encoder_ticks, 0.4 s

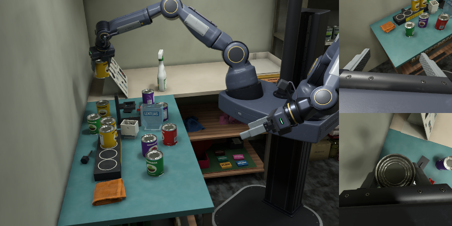R joints 47 39 5 53 131 -62 73, 413 -747 282, -11 -50 -86, -98 21 0, 67. L joints 18 21 0 121 69 43 26, 458 151 283, 44 -74 -51, -90 -37 -24, 110. Torso joints 561. Base. Camera 1189 619 766, -60 -67 -44, -73 68 -4
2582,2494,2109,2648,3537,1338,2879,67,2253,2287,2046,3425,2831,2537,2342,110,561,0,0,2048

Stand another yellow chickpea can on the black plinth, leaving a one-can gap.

2449,2467,2082,2754,3500,1324,2996,57,2253,2286,2046,3426,2831,2537,2341,110,561,0,0,2048
